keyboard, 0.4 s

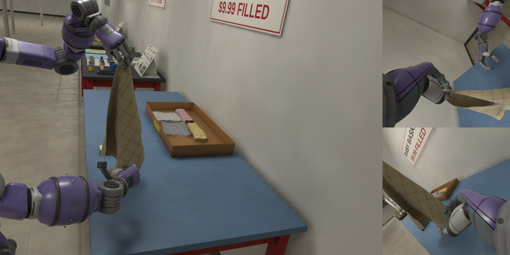R -179 535 882, -54 31 78, 82 -1 57, 31, tips 15 24 125, 21 70 125, 4 70 125, -13 71 122. L -210 217 1055, 47 84 27, -60 9 79, 0, tips 14 -42 123, 22 -54 125, 4 -54 125, -12 -50 121. Base. Camera 694, 5 37 93, 99 -12 0

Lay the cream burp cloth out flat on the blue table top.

R> a9 f1 w14 i2 e1 j2 x1 ring 0 -1 0
